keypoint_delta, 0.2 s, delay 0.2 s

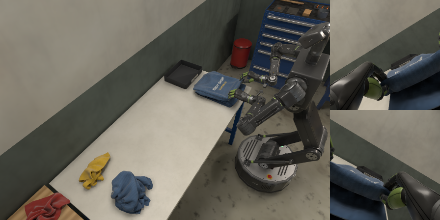R 554 1196 1421, -65 71 27, -57 -69 45, 3, tips 18 41 122, 20 60 126, 5 58 125, -12 55 122, -28 56 109. L 439 1197 1254, -50 71 50, 63 69 -35, 4, tips 14 -40 122, 20 -58 125, 4 -59 126, -12 -54 122, -28 -55 110. Base. Camera 1294, -4 73 69, 100 6 0

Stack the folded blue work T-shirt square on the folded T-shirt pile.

R507510496495495504501501499t499512495i500490497m500496498r500500499l500500500 L506510495496495504502501500t503488495i500510497m500505497r500501499l500500500 B500500500
